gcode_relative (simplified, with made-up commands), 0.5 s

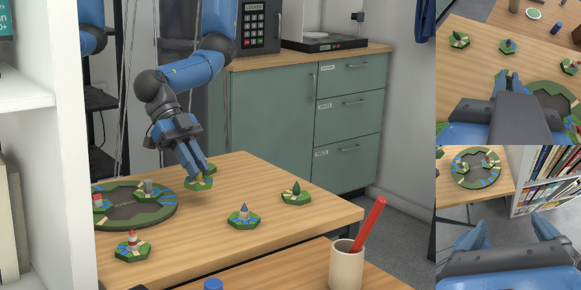R 482 -94 140, 47 42 -78, 76 -64 12, 94. L 511 330 73, 36 67 -65, 88 -48 0, 14. Base. Camera 1490 763 498, -88 -35 -33, -37 93 1

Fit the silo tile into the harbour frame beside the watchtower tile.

T2 G91 G1 X17.0 Y-11.0 Z0.0 A0.2 B-0.2 C-20.8 S0.0
